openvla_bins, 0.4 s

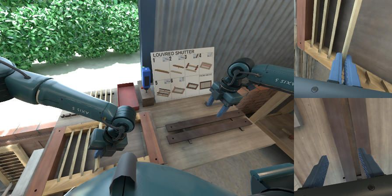R 324 51 513, 0 73 68, 23 66 -71, 60. L -178 208 397, -55 71 44, 80 29 53, 6. Base. Head -9 43. Camera 493, 0 -73 -68

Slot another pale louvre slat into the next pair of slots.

128 128 128 128 128 128 138 120 136 136 126 126 128 0 128 128 128 128 128
